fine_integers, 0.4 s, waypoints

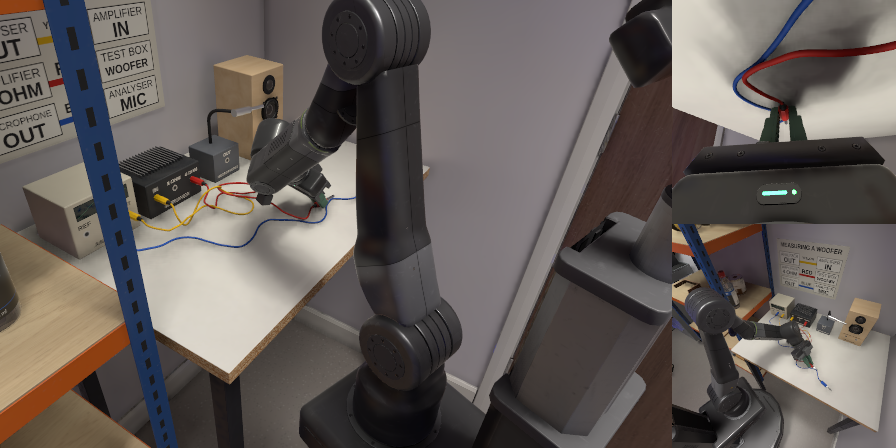R 474 -161 16, 6 -59 -80, 99 11 0, 13. Camera -209 439 573, 59 -57 -56, -66 -75 7
47447,-16114,1594,17408,19395,-5755,1259

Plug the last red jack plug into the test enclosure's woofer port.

48627,-16739,5933,14450,21249,-4770,47
